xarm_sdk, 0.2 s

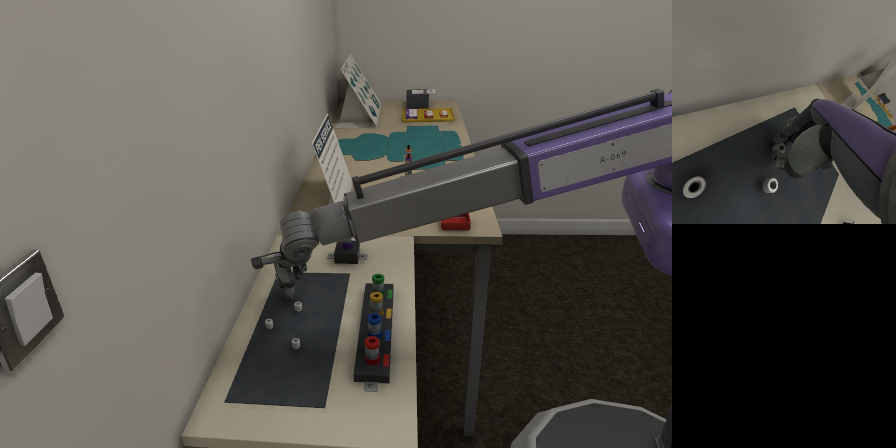R 835 170 23, 0 0 -100, 59 -80 0, 7, tips 16 35 122, 24 57 122, 6 57 123, -8 29 71, -16 30 62. Base. Camera 423 1030 671, 28 -84 -46, -96 -29 -6
arm.set_servo_cartesian([835.2, 170.0, 23.5, 180.0, 0.1, 36.4])
arm.set_gripper_position(68)
arm.move_thumb(15.5, 34.6, 122.0)
arm.move_index(23.7, 57.1, 121.6)
arm.move_middle(6.2, 57.1, 123.1)
arm.move_ring(-8.0, 29.0, 70.9)
arm.move_little(-16.3, 30.1, 61.6)
base.move(0.0, 0.0, 0.0)

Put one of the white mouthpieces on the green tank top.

arm.set_servo_cartesian([818.9, 165.6, 50.1, 179.9, -0.3, 37.9])
arm.set_gripper_position(0)
arm.move_thumb(16.2, 47.6, 117.4)
arm.move_index(22.5, 51.5, 119.8)
arm.move_middle(5.8, 49.2, 119.4)
arm.move_ring(-8.1, 28.0, 66.9)
arm.move_little(-16.3, 30.1, 58.6)
base.move(0.1, -0.1, 0.0)
